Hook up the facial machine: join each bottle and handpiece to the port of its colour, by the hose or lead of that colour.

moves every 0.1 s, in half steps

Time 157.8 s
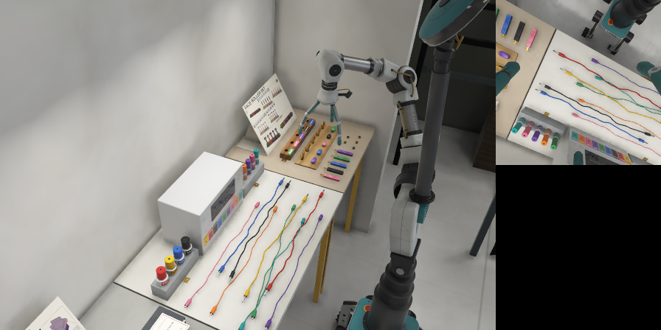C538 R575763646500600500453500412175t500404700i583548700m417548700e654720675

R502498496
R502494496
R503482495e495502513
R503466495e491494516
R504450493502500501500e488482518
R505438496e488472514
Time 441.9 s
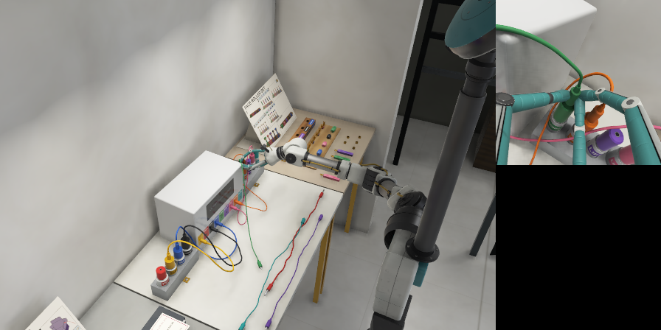C538 R490829674416550523532509594007t500481697i508500701m502501698e625792602

R502514492496518500500e505512496
hold
hold
hold
hold
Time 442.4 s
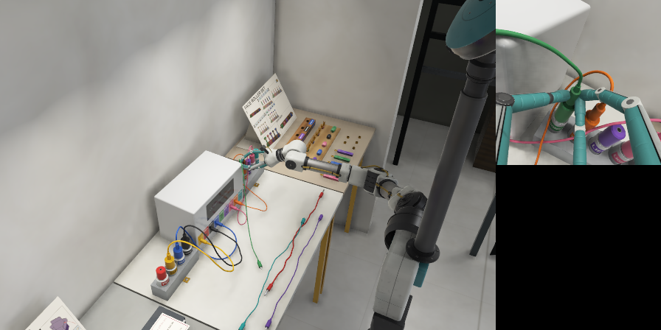C538 R490829674418550528538511592008t500481697i509500701m503501698e626794602

hold
R502516501496490498500
R502520505493478501500
R501524510495468502500
R501524510495464502500m532478477
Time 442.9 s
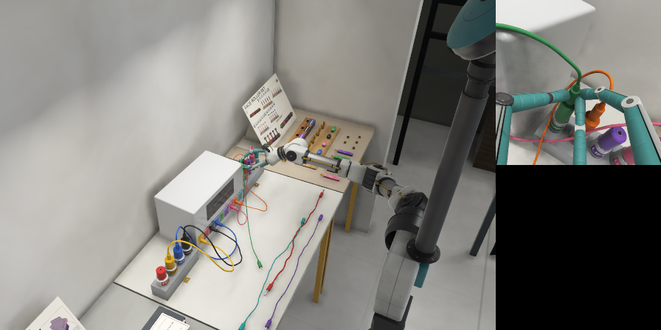C538 R490829674415549518528514595010t500481697i510499701m505500697e624791603

R499526506497470501500
R499526502498480499500
R499530497497502496500
R501530494498524495500
R504530488499540493500
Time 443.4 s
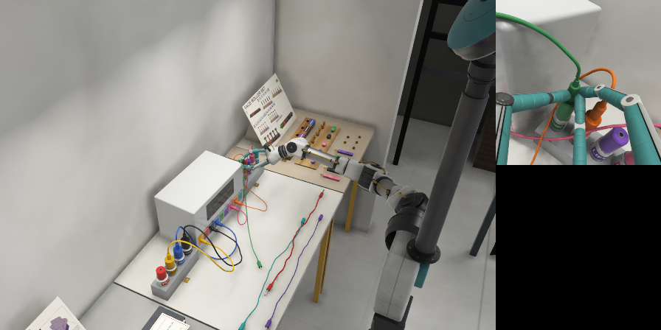C538 R490831674414549514525516596013t500481697i512497701m507498696e621790603

R499524486498542495500m529481479
R499518490499518497500
R494508499502492501500
R494498503502482501500t500520493i452484473m530484480
R494486494502484501500t500507499i462496482m515482487
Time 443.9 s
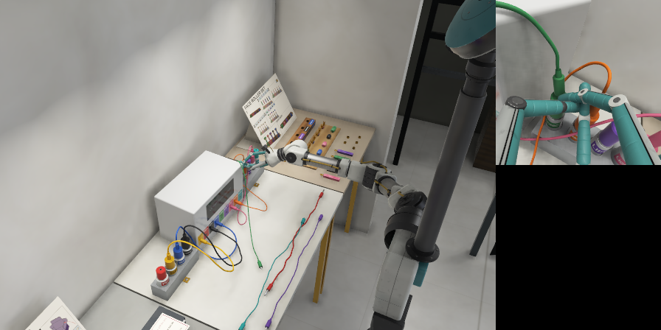C538 R490832676415549520531516594023t500506688i493479690m526495687e625790604

R499490486t500498503i476504492m503489496
Rt500498502i475503491m504488495
Rt500499500i474502488m506487493
Rt500504499i477504488m504488493
Rt500502501i480506491m502490495
